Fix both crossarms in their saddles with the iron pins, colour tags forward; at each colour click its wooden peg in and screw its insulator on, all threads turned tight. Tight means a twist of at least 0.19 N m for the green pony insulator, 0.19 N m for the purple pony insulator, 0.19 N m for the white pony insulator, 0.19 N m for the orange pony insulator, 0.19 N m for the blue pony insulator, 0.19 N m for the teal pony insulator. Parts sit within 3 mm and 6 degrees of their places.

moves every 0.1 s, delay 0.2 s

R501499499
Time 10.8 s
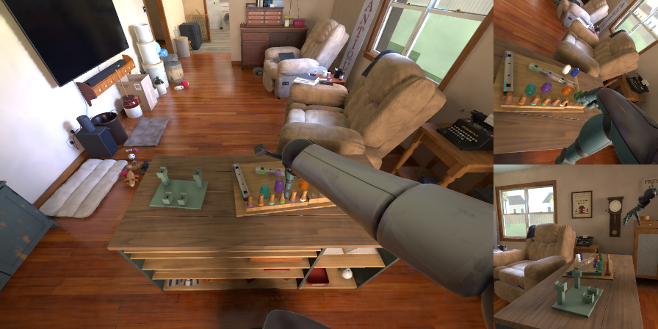C543 R538620355500600500542500591096t515488623i521606624m504606625r487607622l472604602e547532249

hold
Ri501500500r500489501l500498501
Ri502500500m501500500r500458494l502476507
Rm502500500r502436467l506446496
Rm502500500r503448447l507439468
Ri501500500r502476456l504462454
Rl502488463
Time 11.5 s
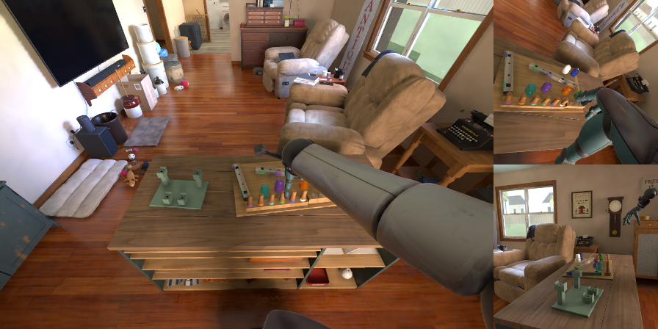C543 R538620355500600500542500591096t515488623i523605624m505606625r488564614l474578609e547532250

Rl500500483
Rr500501495l501500494
Rr500501496 B501503502
B504510509
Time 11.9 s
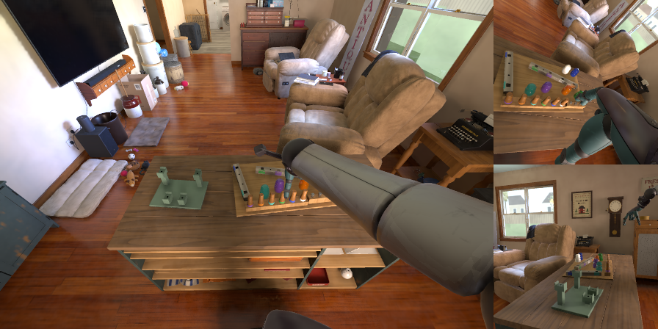C543 R538620355500600500542500591096t515488623i524605624m506606625r490540570l478539562e547532250

B509521518
B514533526
B517543533
R498501501 B520550540
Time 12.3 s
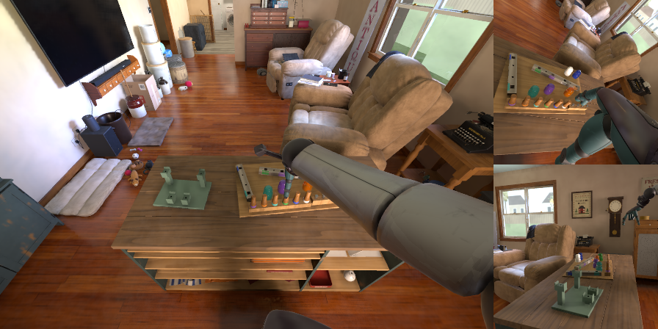C543 R538619355500600500542500591096t515488623i524605624m506606625r490540567l479539560e546532251

B522556546
B523560549
B523563551
B524563552
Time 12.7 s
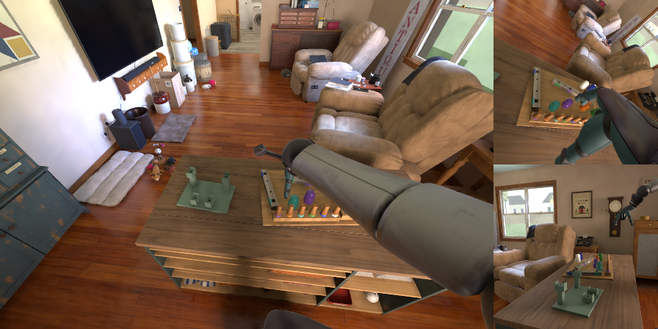C543 R538620355500600500542500591096t515488623i524605624m506606625r490540567l479539560e547532250

B523562551
B522558548
B520553543
B518546537
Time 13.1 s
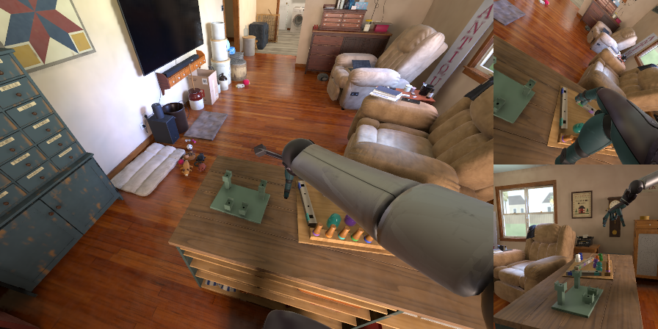C543 R538620355500600500542500591096t515488623i524605624m506606625r490540567l479539560e547532249

B515537530
B512527523
B507516514
hold
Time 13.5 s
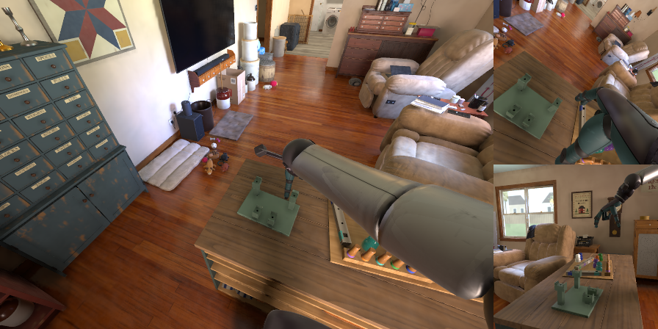C543 R539620354500600500542500591096t515488623i524605624m506606625r490540567l479539560e548531248

hold
hold
hold
hold
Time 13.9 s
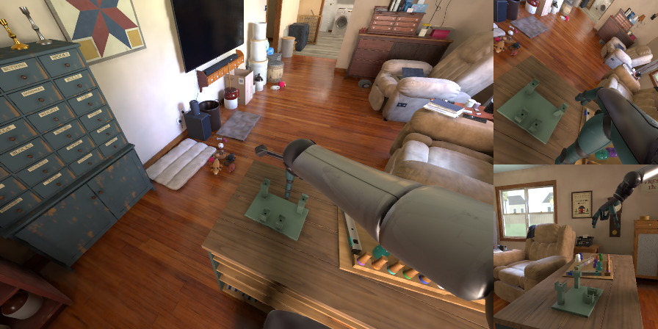C543 R539619354500600500542500591096t515488623i524605624m506606625r490540567l479539560e548531249

hold
hold
hold
R513506501500505500500
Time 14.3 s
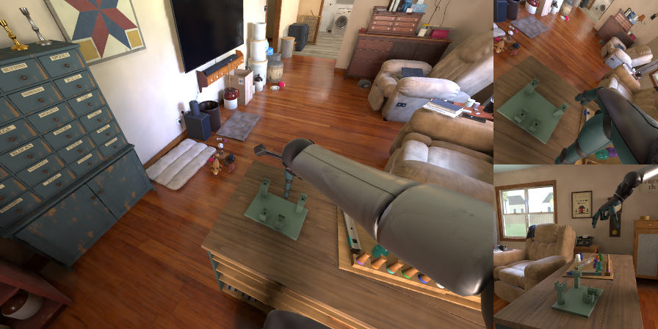C543 R538620355500600500542500591096t515488623i524605624m506606625r490540567l479539560e547532249

R526513504500511500500t500505501i500493501m500494500
R542522506500518500500t500512501i500485501m500488500
R551527508500521500500t500512501i500486501m500488500
R557530508500524500500t500513500i500489500m500488500
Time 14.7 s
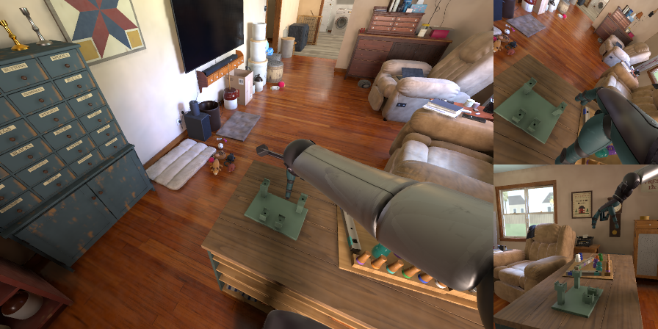C543 R541621356500600500546500589096t515489623i524604625m506605625r490540567l479539560e547532251

R558530509501524500500t500512500i500489500m500488500
R559530509501525500500t500513500i500489500m500488500
R558530509501525499500t500502500i500501500m500497500
R559530509500525499500t500513499i500496499m500495499r500500498l500500499
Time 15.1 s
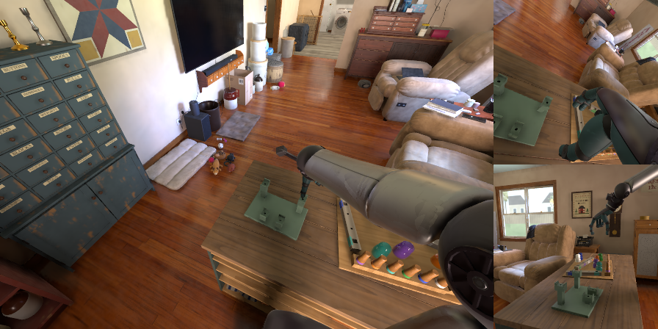C543 R558631358500600499567501574068t515505624i524586626m506589625r490540567l479539560e548533260

R559530509500524499500t500503500i500497500m500495500r500500499l500501500
R559530509500524500500t500504500m500495500l500500501
R558530509500525500500t500509499i500495499m500495499l501500500
R558531508500525500500t502523495i499488498m500489497r500500497l500500497
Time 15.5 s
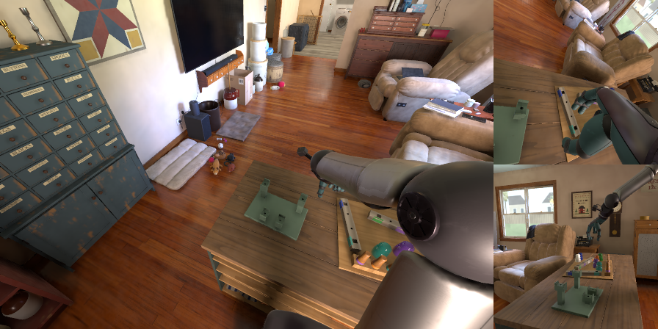C543 R577641362500600500585500552049t515516624i524580625m506581625r490540566l479539559e549538273

R558531509501525499500t500498500i500501500m501500500r500500501l501500500
R558531509501524499500i500504501m500503501r500500501l500500501
R558532509501524499500m500506502
R558533509500524500500
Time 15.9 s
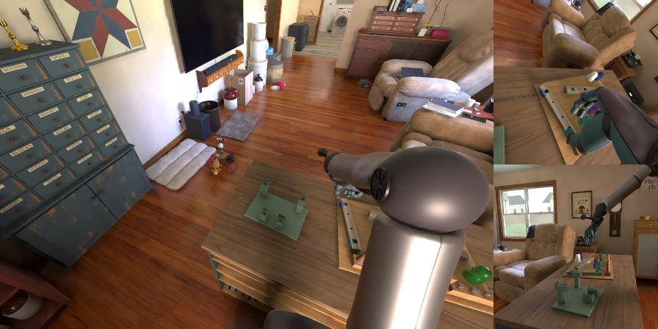C543 R596651365500600500596501526027t516530622i523572624m506572623r490540564l479539558e553545287

R557534508500524500500
R549532507500521500500e526539533
R538528505500517500500e522534525
R523518502e515523516
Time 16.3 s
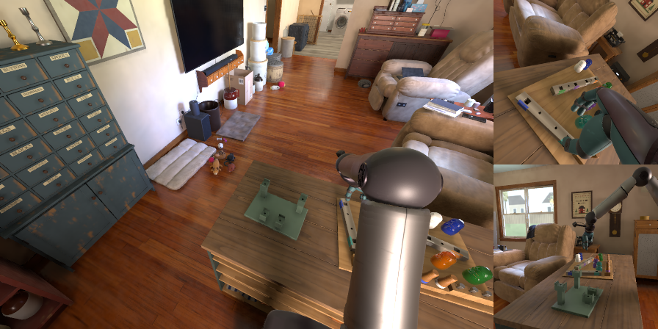C543 R615662368500600500600500499048t515515624i523578625m506578625r490540566l479539560e560557300

R512509500e507513508
Re502505503
hold
hold
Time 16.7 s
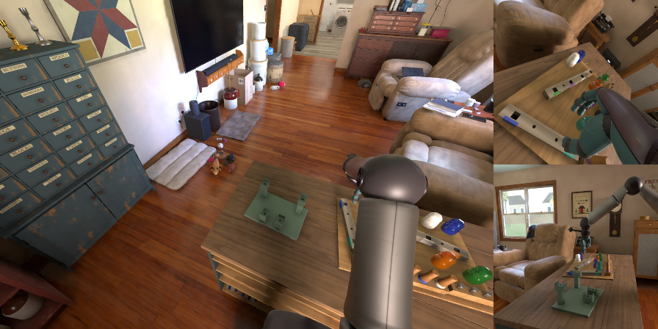C543 R625670369499600499599500484048t515515624i523578625m506578625r490540566l479539560e565566306

hold
hold
hold
R500499498
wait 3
R501501498
R501507498e501508500
R500516498e501517500
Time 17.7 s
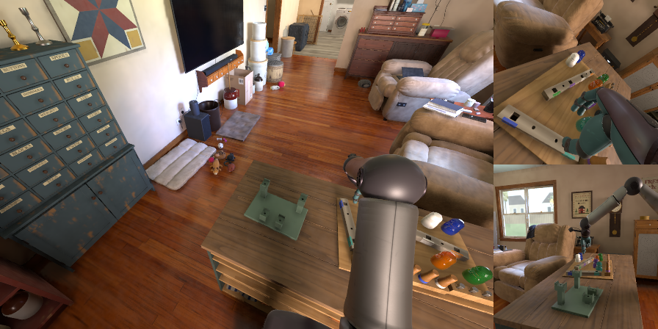C543 R626670369500600500599500484048t515515624i523578625m506578625r490540566l479539560e565566307

R500526499e501526501
R500531499e500530502
R500531499e500530502
R500528499e500529501
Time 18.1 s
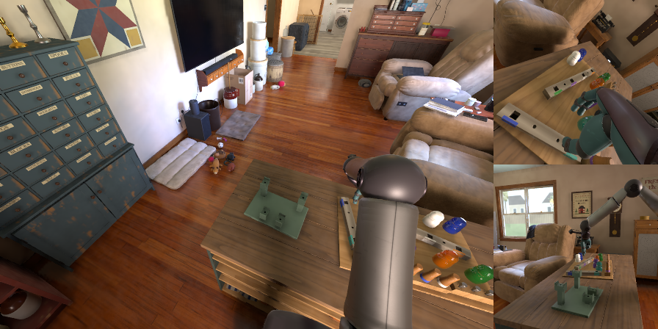C543 R626670369500600499599500484048t515515624i523578625m506578625r490540566l479539560e565566307

R500527499e500529501
R500525499e500528500
R501519499e500524498
Re501515498
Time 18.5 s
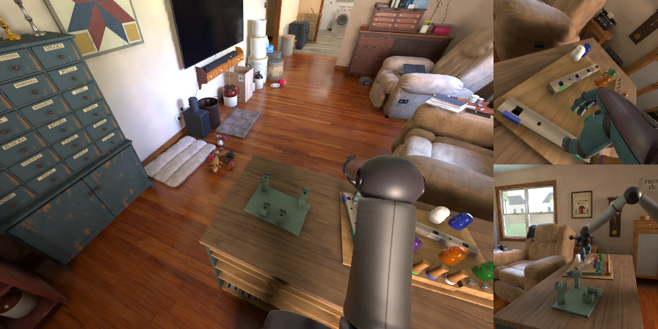C543 R625671369500600499599500484048t515515624i523578625m506578625r490540566l479539560e565567307

hold
hold
hold
R500516498
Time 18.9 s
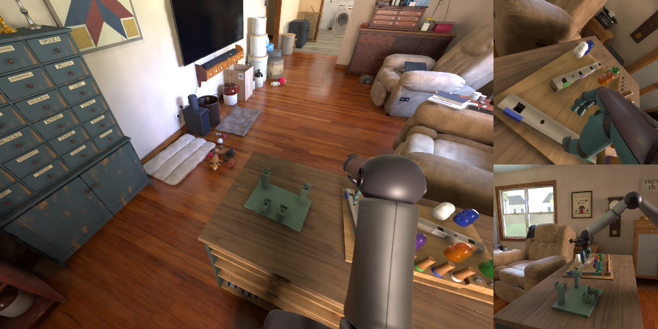C543 R626670369500600500599500484048t515515624i523578625m506578625r490540566l479539560e565566306

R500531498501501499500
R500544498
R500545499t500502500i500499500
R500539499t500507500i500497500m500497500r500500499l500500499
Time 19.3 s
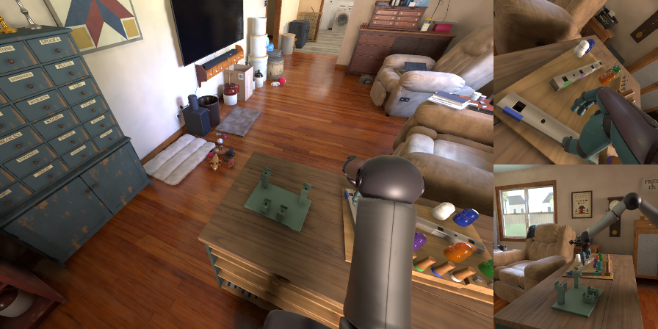C543 R626674369500600500599500484048t515515624i523578625m506578625r490540566l479539560e566568308

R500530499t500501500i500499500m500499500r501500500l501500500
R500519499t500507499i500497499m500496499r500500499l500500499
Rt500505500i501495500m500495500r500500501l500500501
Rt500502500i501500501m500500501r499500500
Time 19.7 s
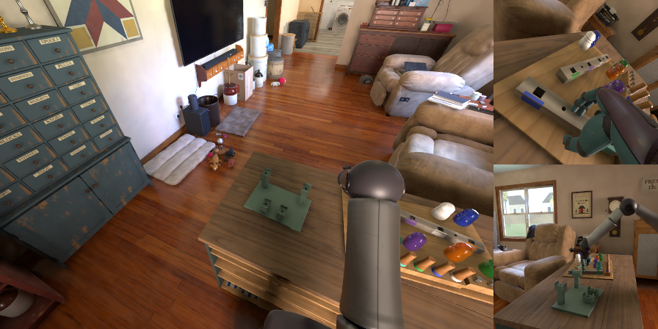C543 R626686369501600500599499483041t515519624i523575625m506576625r490540566l479539559e565575313

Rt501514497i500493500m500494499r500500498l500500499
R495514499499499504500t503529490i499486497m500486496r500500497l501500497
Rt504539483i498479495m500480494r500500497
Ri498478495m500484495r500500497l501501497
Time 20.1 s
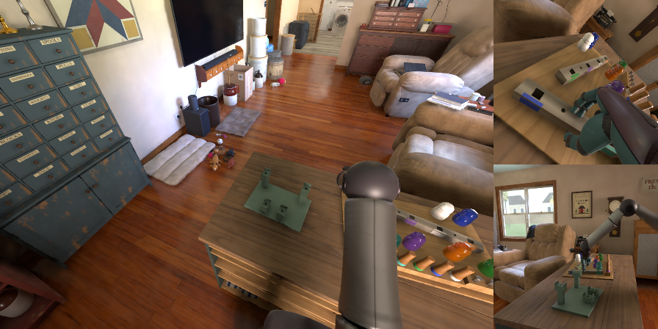C543 R627686370504600501598496483033t515525624i523573624m506573624r490540566l478539560e565576315

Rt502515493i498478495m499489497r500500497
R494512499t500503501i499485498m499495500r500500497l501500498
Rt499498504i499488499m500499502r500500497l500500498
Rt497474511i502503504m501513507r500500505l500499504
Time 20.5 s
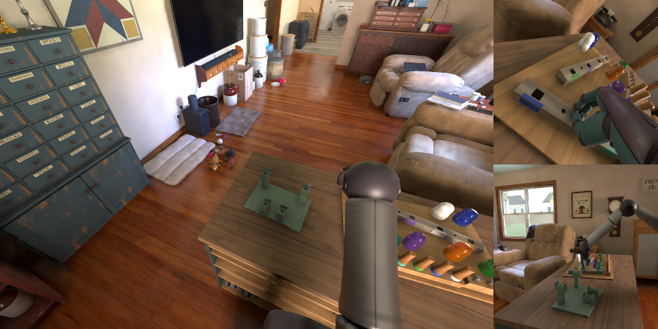C543 R627686370503600501598497483000t518557612i522563622m506554619r490540562l479540556e565576315

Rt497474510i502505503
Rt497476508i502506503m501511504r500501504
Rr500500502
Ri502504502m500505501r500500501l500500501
